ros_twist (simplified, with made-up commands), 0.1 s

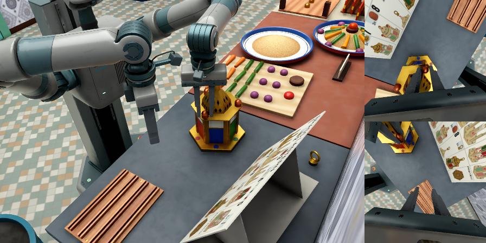R 603 -220 240, 0 0 -100, 82 -58 0, 42. L 598 4 152, -1 0 -100, -78 -62 0, 28. Base. Camera 1076 -572 794, -53 52 -67, 75 66 -8

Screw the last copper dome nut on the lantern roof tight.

right_twist: {linear: {x: 0.000, y: 0.000, z: 0.000}, angular: {x: 0.00, y: 0.00, z: 0.00}}
right_gripper: {position: 0.042}
left_twist: {linear: {x: -0.005, y: -0.001, z: 0.005}, angular: {x: 0.05, y: -0.05, z: -1.80}}
left_gripper: {position: 0.016}
cmd_vel: {linear: {x: 0.000, y: 0.000}, angular: {z: 0.00}}
